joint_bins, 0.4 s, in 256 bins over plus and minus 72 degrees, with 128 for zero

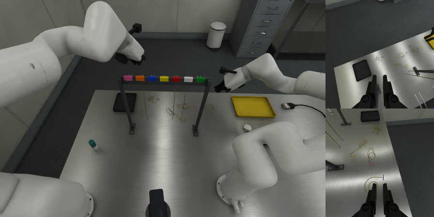R joints -92 53 78 118 -14 51 -84, 554 -407 143, 17 63 -76, 96 -27 -1, 13. L joints 15 -11 16 114 3 45 0, 518 35 390, 45 -27 -85, -51 -86 0, 13. Camera -85 -9 802, 62 -7 -78, -11 -99 0

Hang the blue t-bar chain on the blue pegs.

139 136 113 126 123 117 126 37 128 126 105 130 152 137 73 37
